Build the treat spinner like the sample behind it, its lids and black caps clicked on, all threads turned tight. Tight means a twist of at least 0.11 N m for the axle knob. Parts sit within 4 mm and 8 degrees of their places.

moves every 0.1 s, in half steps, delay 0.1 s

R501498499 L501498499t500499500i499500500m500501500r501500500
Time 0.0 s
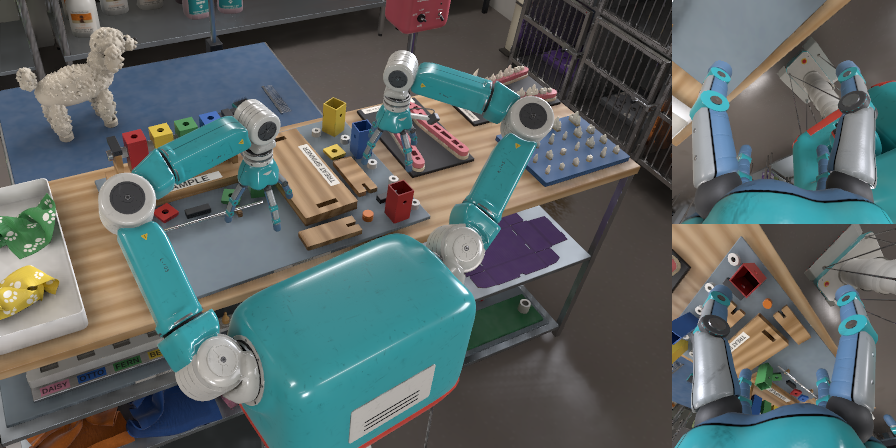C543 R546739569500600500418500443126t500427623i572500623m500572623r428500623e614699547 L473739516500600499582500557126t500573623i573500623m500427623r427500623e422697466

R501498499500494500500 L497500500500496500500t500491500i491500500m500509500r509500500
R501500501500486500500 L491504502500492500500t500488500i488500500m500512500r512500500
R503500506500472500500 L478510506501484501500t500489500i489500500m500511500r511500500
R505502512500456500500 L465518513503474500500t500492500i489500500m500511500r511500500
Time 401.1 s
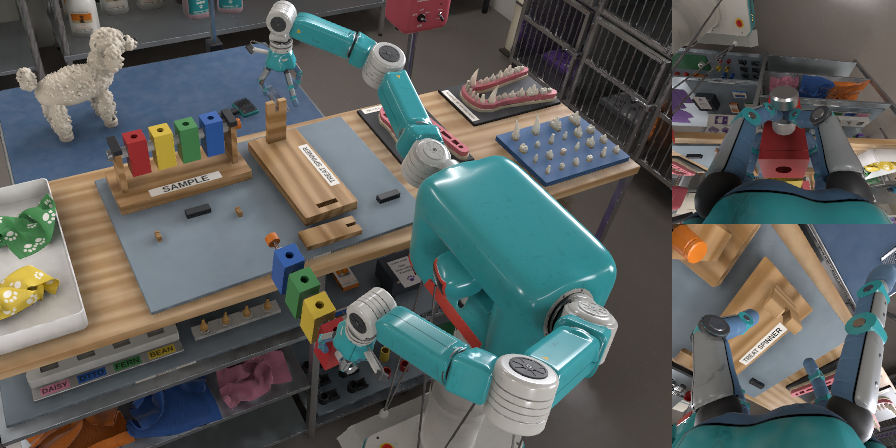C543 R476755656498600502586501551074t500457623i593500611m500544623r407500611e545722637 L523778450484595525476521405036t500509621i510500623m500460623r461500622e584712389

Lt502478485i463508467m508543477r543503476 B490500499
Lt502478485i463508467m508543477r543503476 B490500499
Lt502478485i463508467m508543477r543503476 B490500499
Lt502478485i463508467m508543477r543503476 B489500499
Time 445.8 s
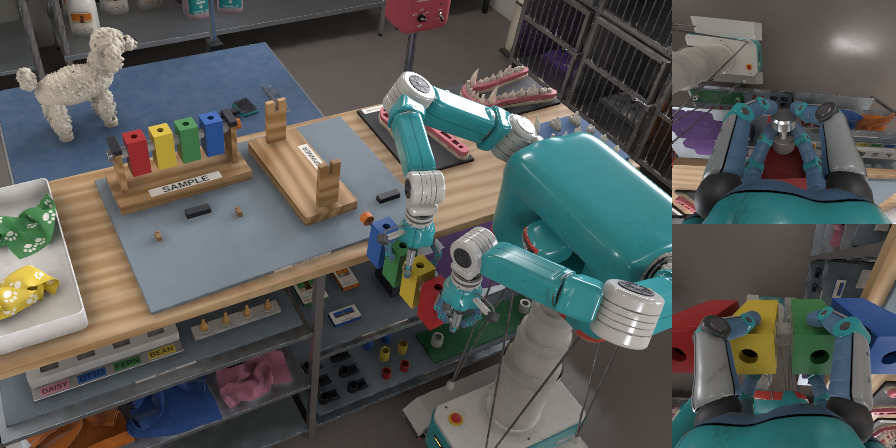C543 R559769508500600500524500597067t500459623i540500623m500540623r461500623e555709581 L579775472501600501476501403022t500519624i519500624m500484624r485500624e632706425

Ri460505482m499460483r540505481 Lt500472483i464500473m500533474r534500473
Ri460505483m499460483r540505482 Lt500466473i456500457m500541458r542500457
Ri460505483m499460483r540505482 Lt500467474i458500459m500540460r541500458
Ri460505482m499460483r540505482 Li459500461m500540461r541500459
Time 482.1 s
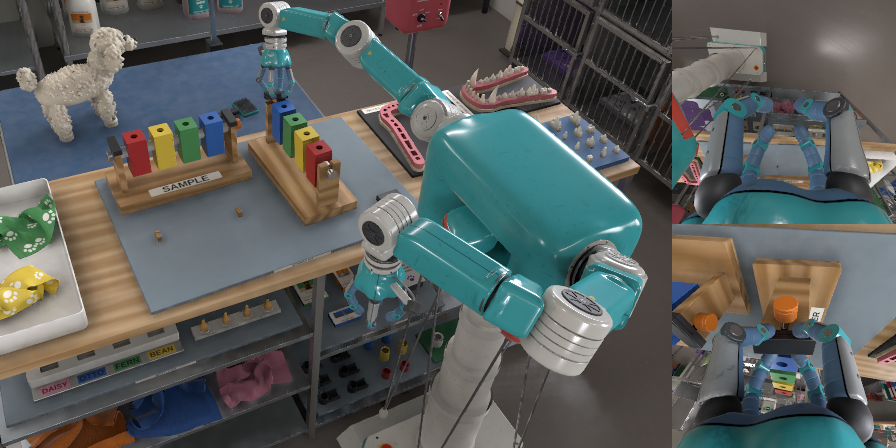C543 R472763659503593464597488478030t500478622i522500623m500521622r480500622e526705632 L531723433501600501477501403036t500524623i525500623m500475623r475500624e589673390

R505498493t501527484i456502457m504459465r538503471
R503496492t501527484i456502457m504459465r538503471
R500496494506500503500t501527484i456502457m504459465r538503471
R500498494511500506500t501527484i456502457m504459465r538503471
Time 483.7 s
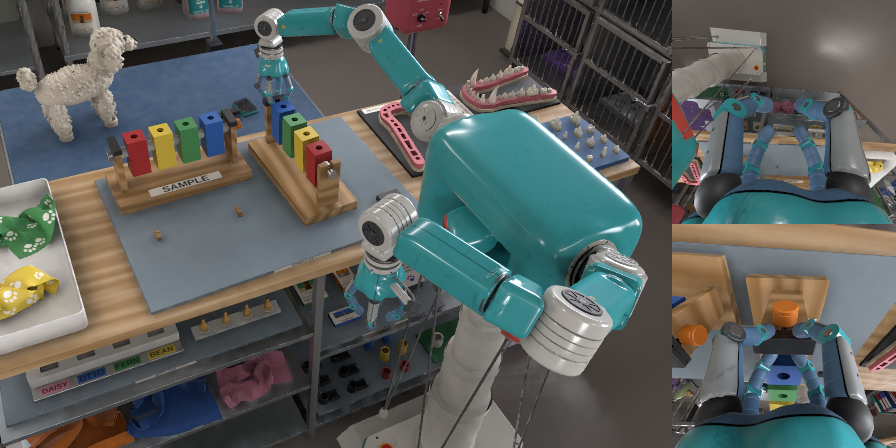C543 R472765657506599487597492478030t500478622i522500623m500521622r480500622e533694634 L531723433501600501477501403036t500524623i525500623m500475623r475500624e589673390

Rt501527485i456502456m504459465r538503472
Rt501527484i456502456m505459465r538503472
Rt501527484i456502456m505459465r537503472
R503502500t501527484i456502456m505459465r537503472
R503504500t501527484i456502456m505459465r537503472
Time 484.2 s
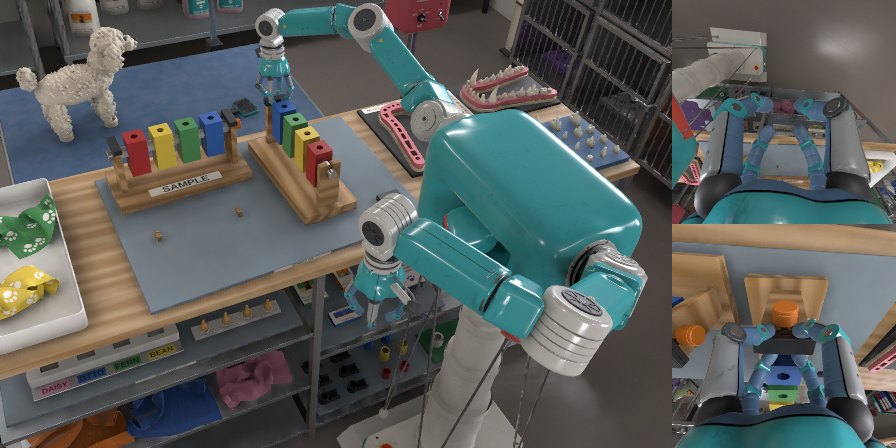C543 R472765657505599486597492478030t500478622i522500623m500521622r480500622e533694634 L531723433501600501477501403036t500524623i525500623m500475623r475500624e589673390

R501508501t501527484i456502456m505459465r537503472
R501512501t501527484i456502456m505459465r537503472
R501514501t501527484i456502456m505459465r537503472
R501520499t501527484i456502456m505459465r537503472
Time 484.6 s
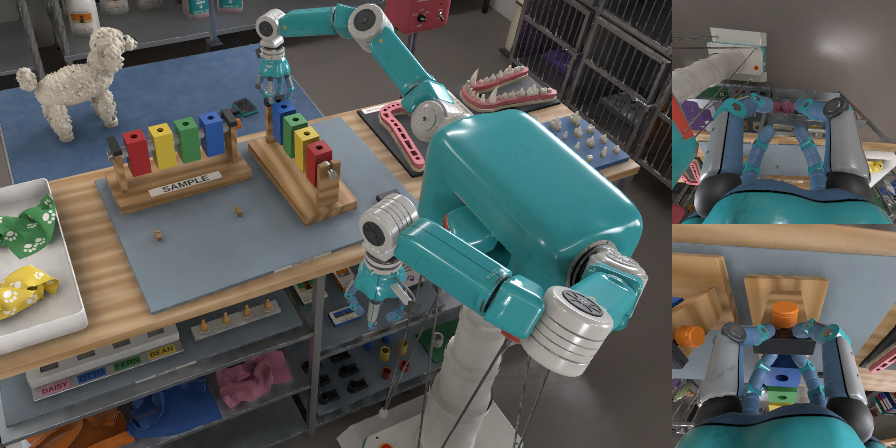C543 R472766657505599487597492478030t500478622i522500622m500521621r480500622e533695634 L531723433501600501477501403036t500524623i525500623m500475623r475500624e589673390

R500524500t501526484i456502456m505459465r537504472
R500528500t500531478i457500463m500459466r541500464
R500534500
R501538499
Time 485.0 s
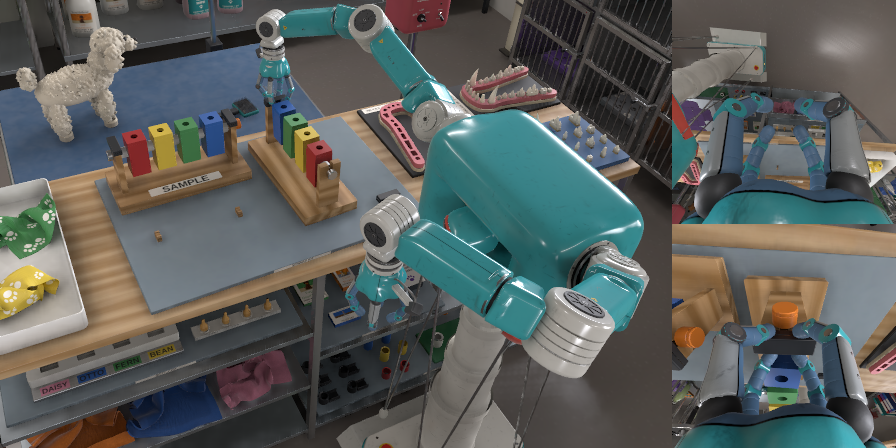C543 R472766657505599488597493477030t500478622i522500622m500522621r480500622e533695634 L531723432501600501477501403036t500524623i525500623m500475623r475500624e588673390

R501542499
R501542501
R500546500t500530480i459500465m500460467r541500465
R497504506500500500500
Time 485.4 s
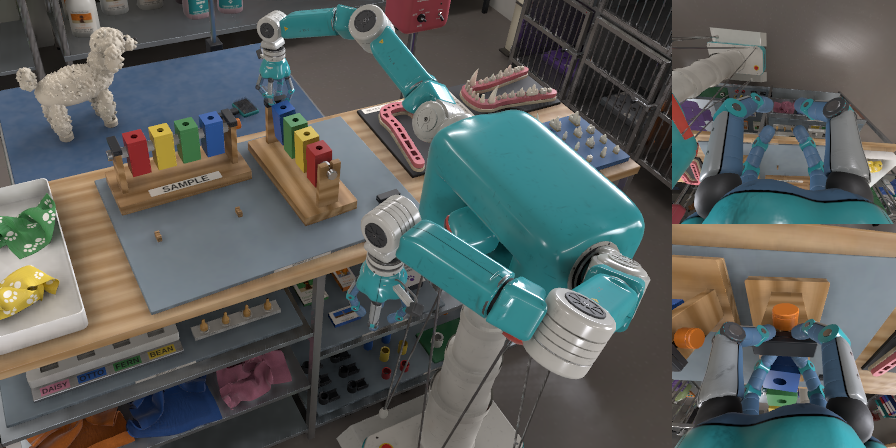C543 R472767657503599487597494477030t500479621i520500621m500521621r480500622e533695634 L532723432500600501477502403036t500524623i525500623m500475623r475500624e588673390

hold
hold
hold
R499506501
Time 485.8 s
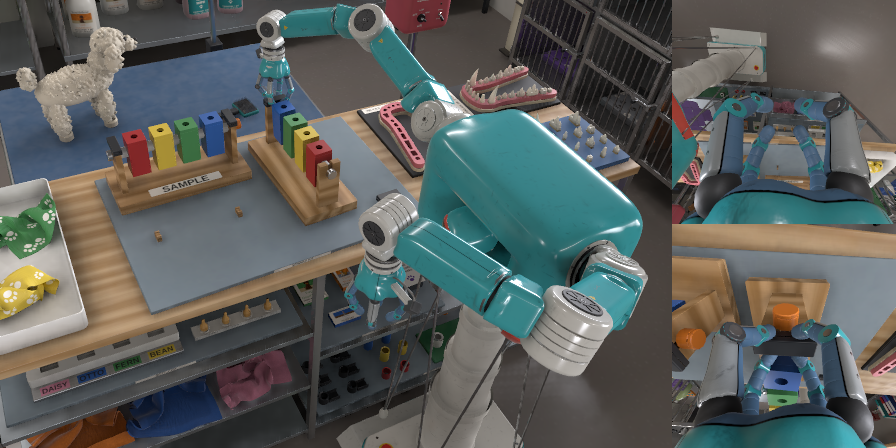C543 R472766657503599487597494477029t500479621i520500621m500521621r480500622e533695634 L531723433501600501477501403036t500524623i525500623m500475623r475500624e589673390

hold
hold
R501498501500500500500
hold
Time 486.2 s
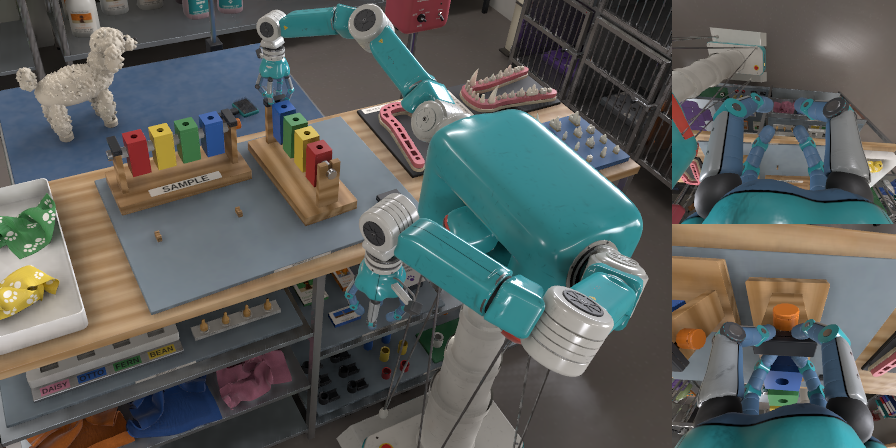C543 R472766657503599486597494477029t500479621i520500621m500521621r480500622e533695634 L531723433501600501477501403036t500524623i525500623m500475623r475500624e589673390

hold
hold
hold
R499500501t500516492i475500486m500476487r525500486
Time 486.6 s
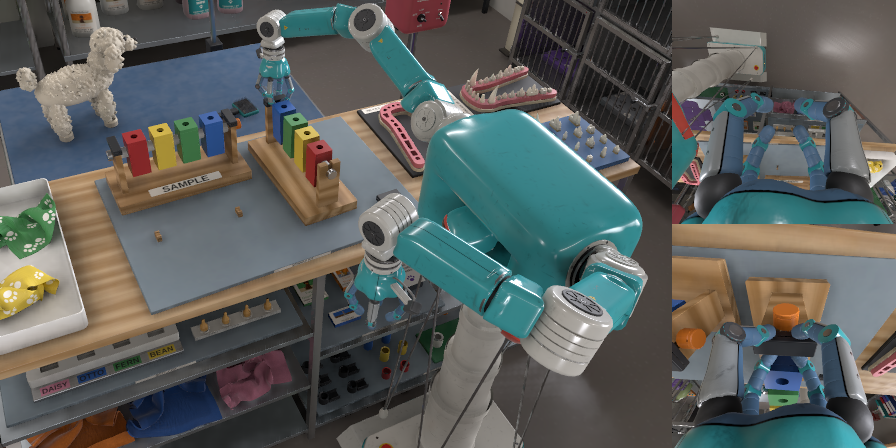C543 R472766657503599486597494477029t500479621i520500621m500521621r480500622e534694634 L531723433501600501477501403036t500524623i525500623m500475623r475500624e589673390

R499504501t500500501i499500500m500499500r501500500
R499506501t500499500i501500500m500501500r499500500
Rt500498500i502500500m500502500r498500500
Rt500497499i503500500m500502500r498500500
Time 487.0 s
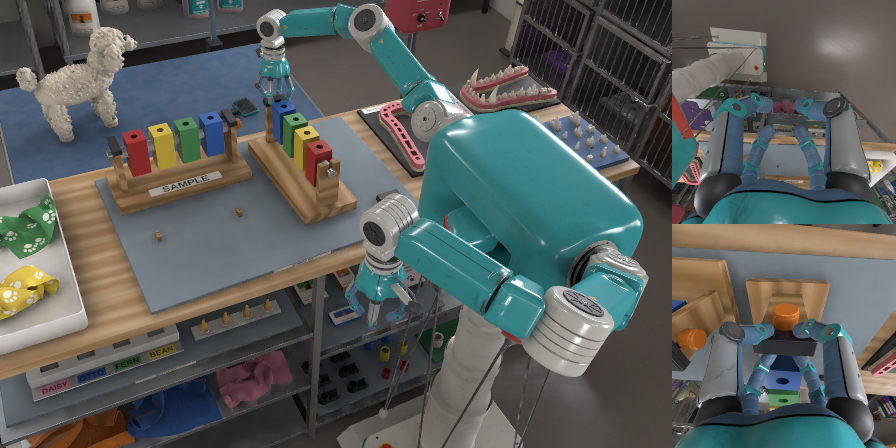C543 R472766658503599487597494477035t500476622i523500622m500524622r478500622e533695634 L531723433501600501477501403036t500524623i525500623m500475623r475500624e589673390

Rt500493500i508500500m500506500r491500500
Rt500491501i510500501m500508501r489500500
Ri508500501m500508502r489500501
Rt500498502i504500501m500507502r491500501
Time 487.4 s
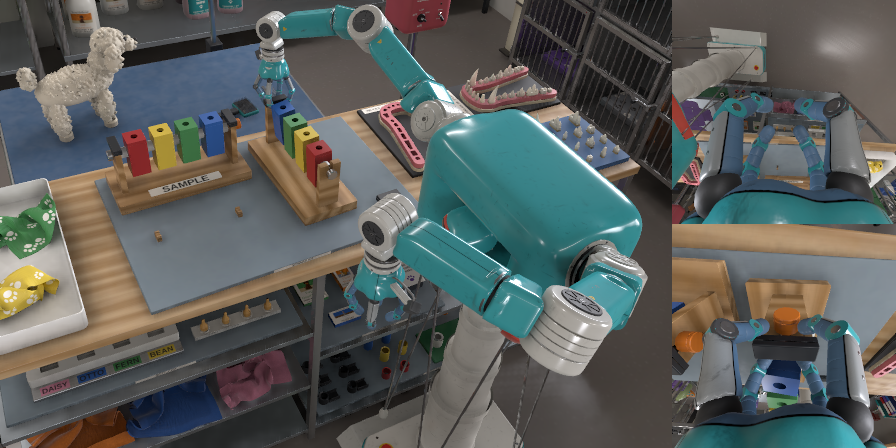C543 R471767658503599487597494477051t500468622i531500623m500531623r469500622e533695634 L531723433501600501477501403036t500524623i525500623m500475623r475500624e589673390

Rt500500501m500504501
Rm500500499r496500500
Rm500498500
Rm500498500r499500500
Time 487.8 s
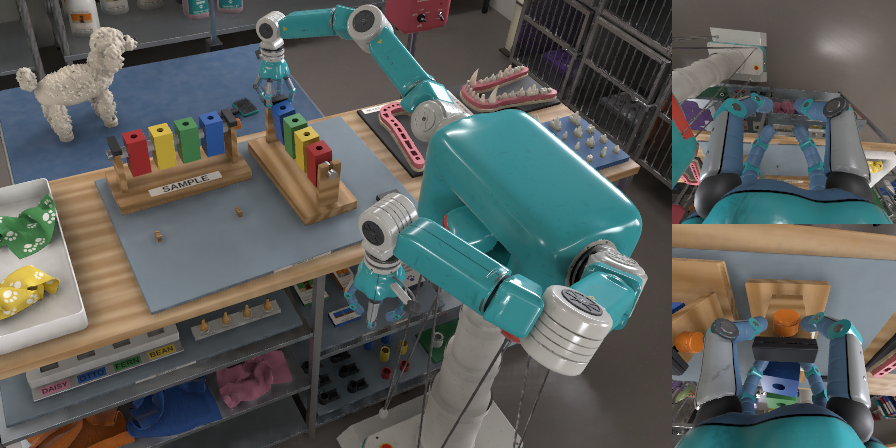C543 R472767658503599487597494477053t500468623i533500623m500534623r464500623e533695634 L531723433501600501477501403036t500524623i525500623m500475623r475500624e589673390

hold
Rr501500500
Rr502500500
hold
R501496501r502500500
R500490503r502500500
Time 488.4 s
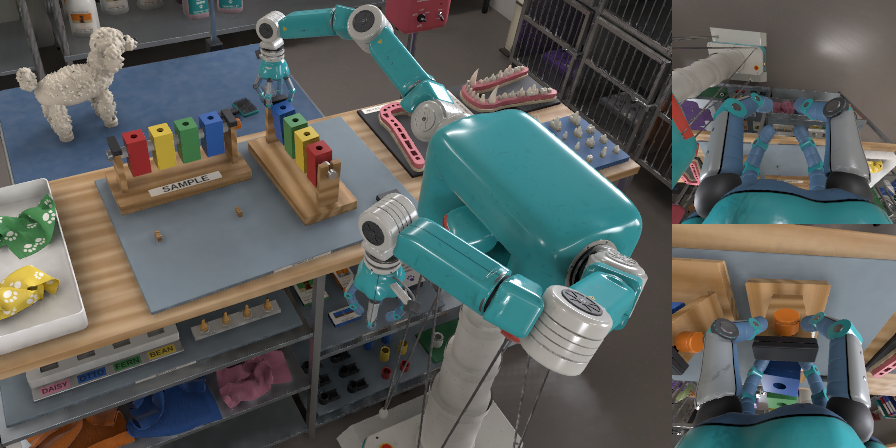C543 R472767658503599487597494477052t500468623i533500623m500533623r465500623e533695634 L531723433501600501477501403036t500524623i525500623m500475623r475500624e589673390

R500482503
R500474503
R500464503
R500460503
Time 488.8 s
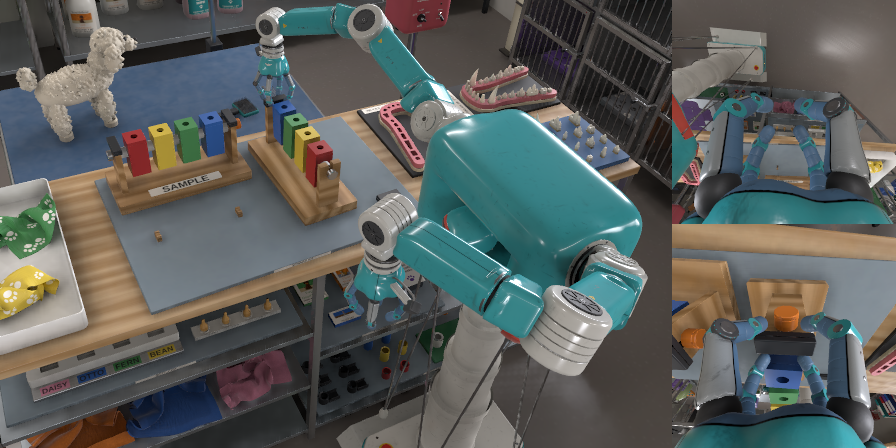C543 R471763658503599487597494477052t500468623i533500623m500533623r467500623e533694634 L531723433501600501477501403036t500524623i525500623m500475623r475500624e589673390

R500464503
R500472500
R500480500
hold
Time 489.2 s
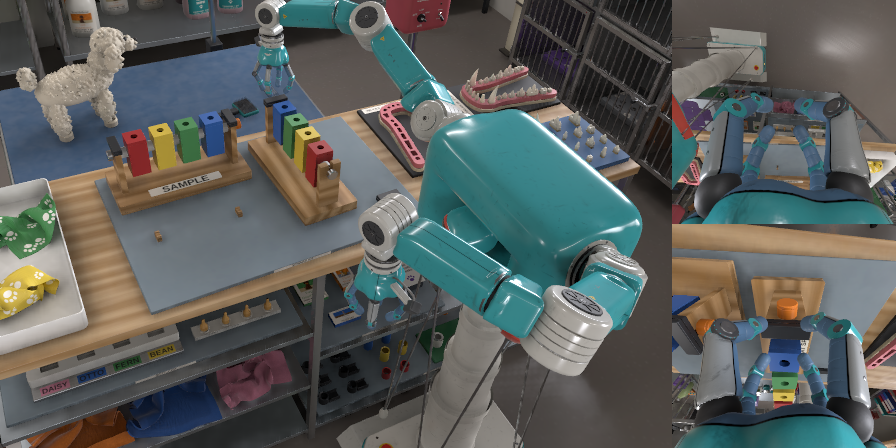C543 R471757658503599487597494477052t500468623i533500623m500533623r467500623e534693633 L531723433501600501477501403036t500524623i525500623m500475623r475500624e589673390

R501496501
hold
hold
B498500500
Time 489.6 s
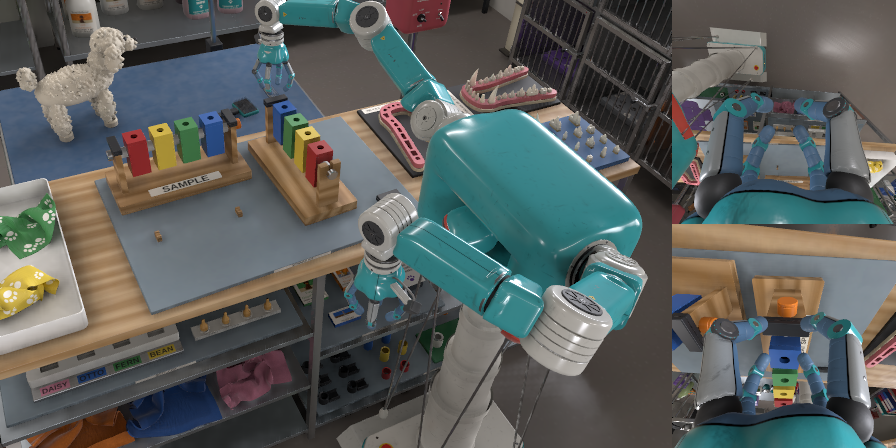C543 R471756659503599487597494477052t500468623i533500623m500533623r467500623e534693633 L531723433501600501477501403036t500524623i525500623m500475623r475500624e589673390

B490500500
B480500500
R510496505500500500500 B470499504
L510494505 B460499507
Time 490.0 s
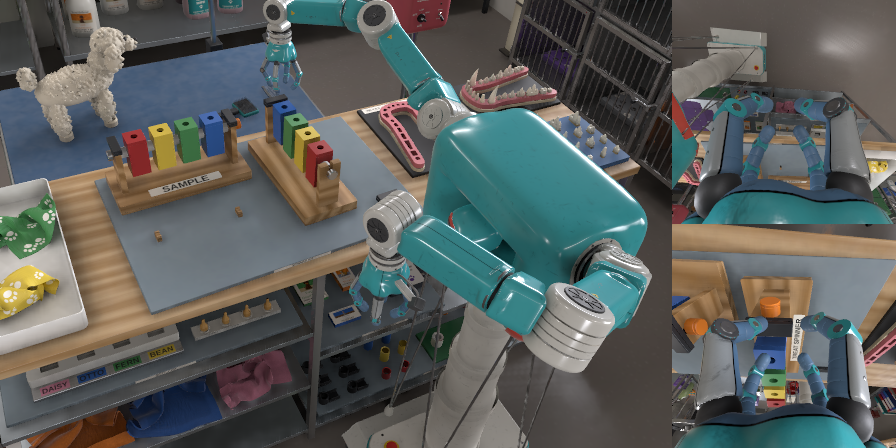C543 R480756664504599487597493476052t500468623i533500623m500533623r467500623e543693638 L537723437501600501476501403036t500524623i525500623m500475623r475500624e595673393

R503496500 B452498507
B445498506
B439498504
B436498503
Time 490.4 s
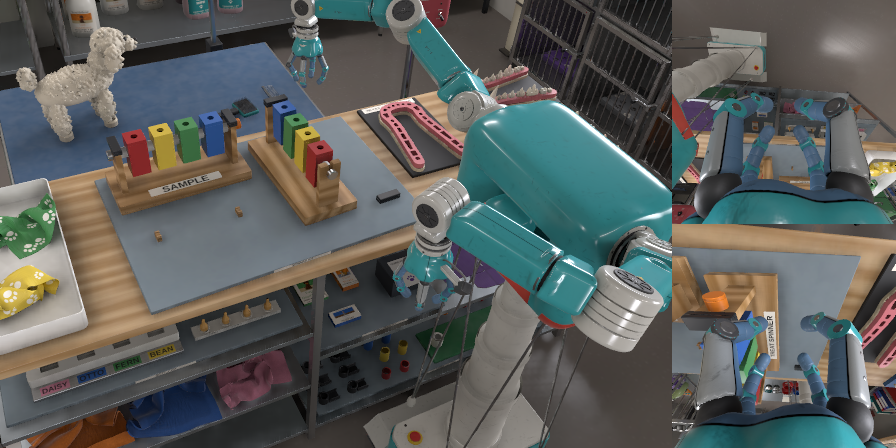C543 R500756673504599487597493477052t500468623i533500623m500533623r467500623e563693648 L558723447501600501477501403036t500524623i525500623m500475623r475500624e616673404

B434498502
B433498501
B435498501
B440498500
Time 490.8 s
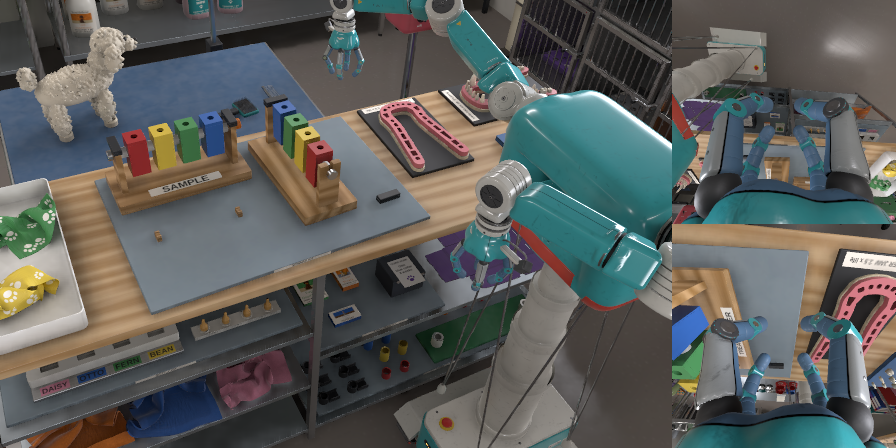C543 R525756686504599487597493477052t500468623i533500623m500533623r467500623e588693660 L585723460501600501477501403036t500524623i525500623m500475623r475500624e642673417

B444499498
B451499497
B460499497
B470499497
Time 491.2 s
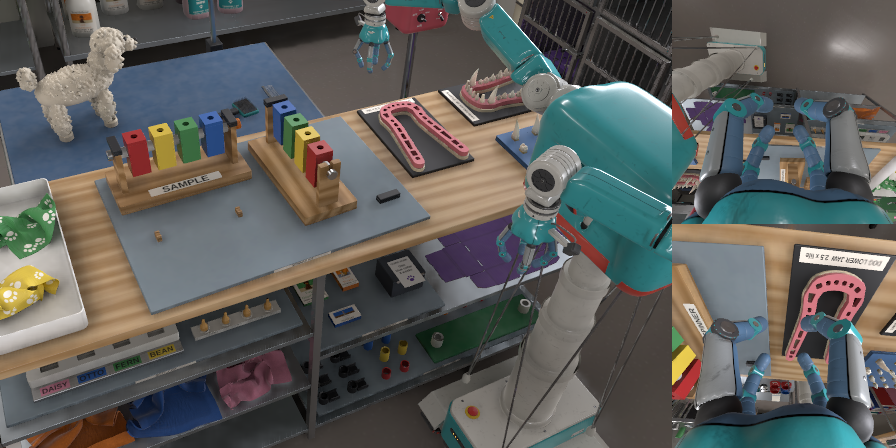C543 R545756695504599487597494477052t500468623i533500623m500533623r467500623e607693670 L605723470500600501477501403036t500524623i525500623m500475623r475500624e662673426

B480499497
B490499497
hold
hold
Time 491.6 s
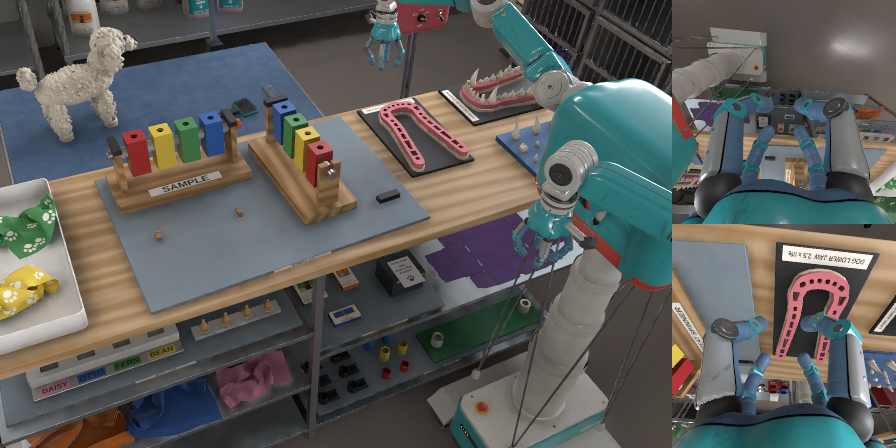C543 R550756698504599487597493477052t500468623i533500623m500533623r467500623e612693673 L609723472501600501477501403036t500524623i525500623m500475623r475500624e666673429

hold
hold
hold
hold
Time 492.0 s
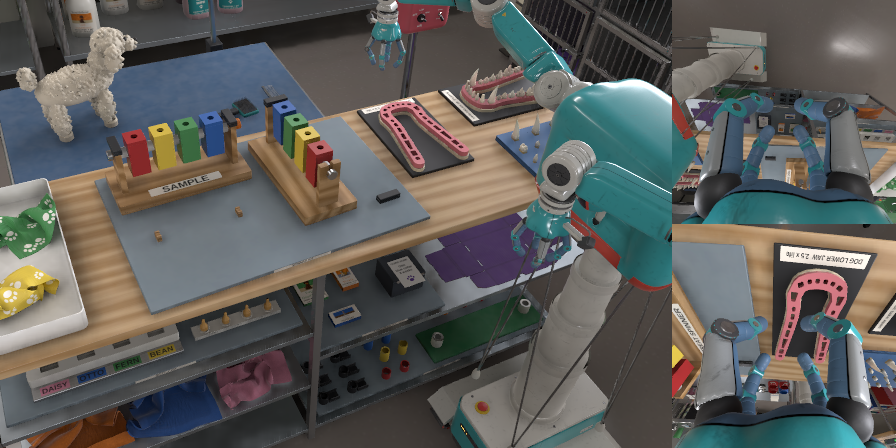C543 R550756699504599487597493477052t500468623i533500623m500533623r467500623e613693673 L609723473501600501477501403036t500524623i525500623m500475623r475500624e666673429

hold
hold
hold
R502502490501490501500 B500500500
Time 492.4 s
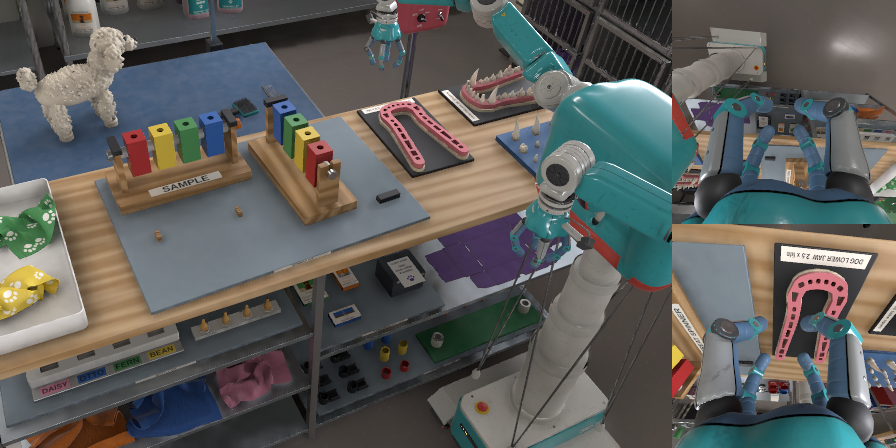C543 R550756698504599487597493477052t500468623i533500623m500533623r467500623e613693673 L609723472501600501477501403036t500524623i525500623m500475623r475500624e666673429

R501506477501478504500
R504514456501458507500
R504522437502438509500
R505528420504420510500
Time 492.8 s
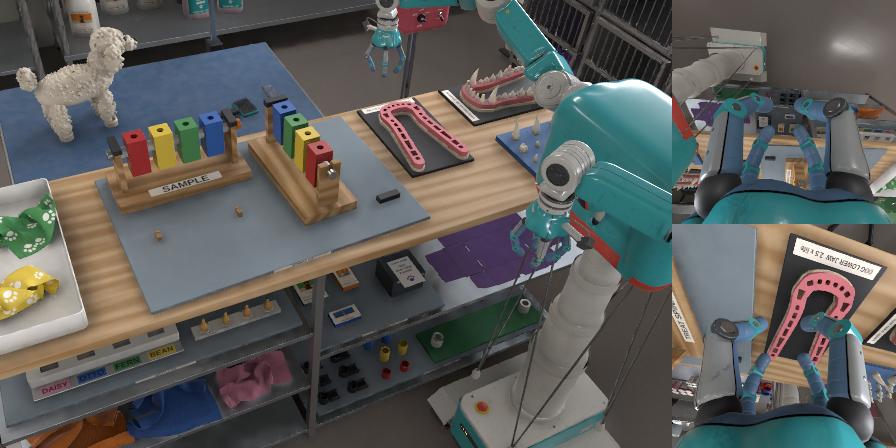C543 R550759689503599489600498507052t500468623i533500623m500533623r467500623e616688673 L609723472501600501477501403036t500524623i525500623m500475623r475500624e666673429

R506532405505408512500
R506536400507404510500
R505536398507402507500
R505536398505402506500
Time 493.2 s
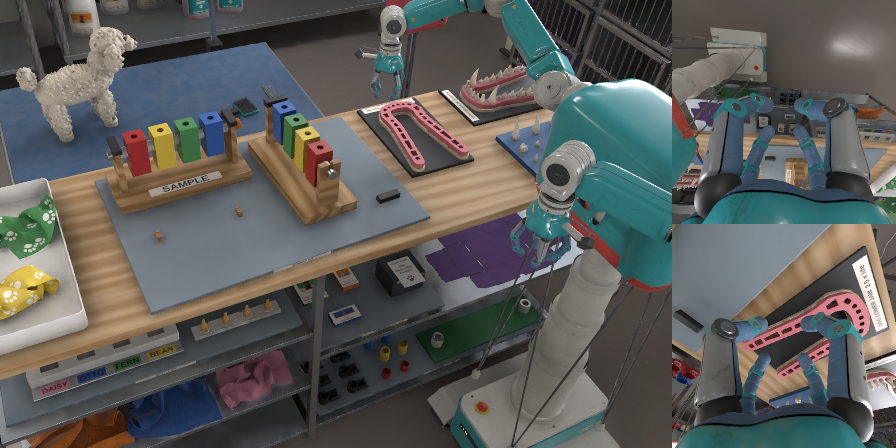C543 R551767668501600496570502571052t500468623i533500623m500533623r467500623e618685673 L609723472501600501477501403036t500524623i525500623m500475623r475500624e666673429

R505536398505402506500
R505536398507402505500
R505536401508404503500
R505536401510404502500
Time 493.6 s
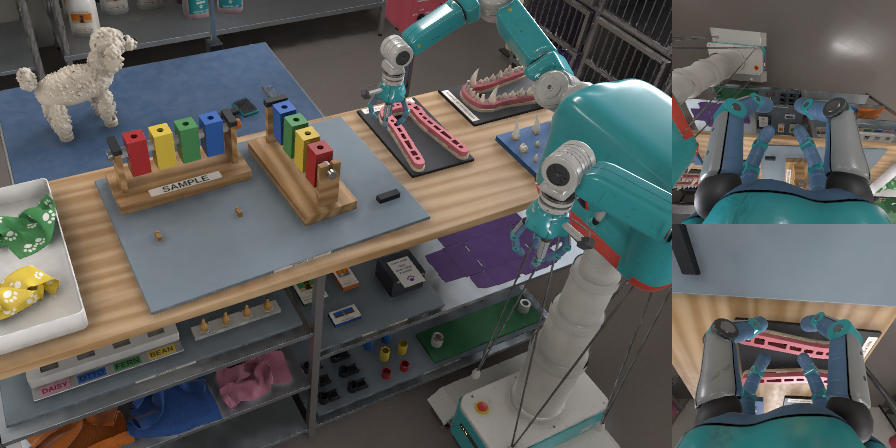C543 R552776646498600501503499600052t500468623i533500623m500533623r467500623e613691672 L609723472501600501477501403036t500524623i525500623m500475623r475500624e666673429

R505536401508402500500
R505536401509402498500
R506536400510404496500e443564476
R506536405510408496500e441558465
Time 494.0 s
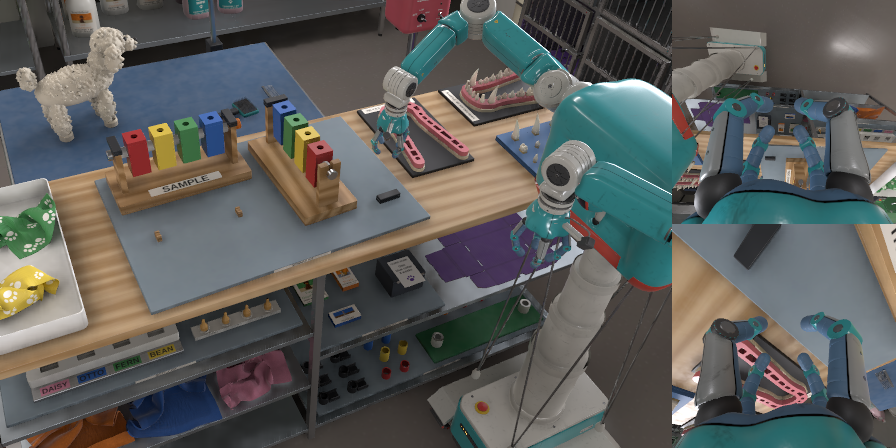C543 R553784624496600506435493575052t500468623i533500623m500533623r467500623e603704669 L609723472501600501477501403036t500524623i525500623m500475623r475500624e666673429

R506538411510414496500e444560459
R505536431510432496500
R504530451507450496500
R503520473503472497500
